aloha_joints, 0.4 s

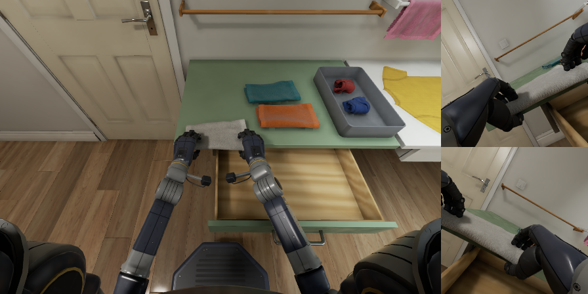R joints -23 -9 4 100 -34 -17 45, 517 -81 805, 63 20 -75, 77 -1 64, 43, tips 15 19 124, 21 76 125, 4 78 125, -13 77 122, -27 78 109. L joints -5 -11 -9 100 -24 -10 32, 515 89 806, 66 -21 -72, -74 0 -68, 35, tips 15 -23 124, 21 -73 126, 4 -74 125, -13 -72 122, -27 -72 109. Torso joints 531. Base. Head 0 55. Camera 103 0 1381, 57 0 -82, 0 -100 0
[-0.087, -0.189, -0.158, 1.745, -0.421, -0.170, 0.556, 0.37, 0.015, -0.023, 0.124, 0.021, -0.073, 0.126, 0.004, -0.074, 0.125, -0.013, -0.072, 0.122, -0.027, -0.072, 0.109, -0.393, -0.157, 0.062, 1.754, -0.599, -0.294, 0.787, 0.45, 0.015, 0.019, 0.124, 0.021, 0.076, 0.125, 0.004, 0.078, 0.125, -0.013, 0.077, 0.122, -0.027, 0.078, 0.109, 0.531, 0.000, 0.000, 0.000, 0.000, 0.961]

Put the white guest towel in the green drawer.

[-0.066, -0.202, -0.175, 1.752, -0.445, -0.156, 0.571, 0.12, 0.017, -0.043, 0.119, 0.021, -0.061, 0.123, 0.004, -0.068, 0.124, -0.013, -0.067, 0.122, -0.027, -0.069, 0.109, -0.307, -0.186, -0.023, 1.750, -0.803, -0.235, 0.969, 0.00, 0.019, 0.056, 0.112, 0.020, 0.055, 0.120, 0.004, 0.066, 0.122, -0.013, 0.070, 0.122, -0.027, 0.072, 0.109, 0.531, 0.000, 0.000, 0.000, 0.000, 0.961]
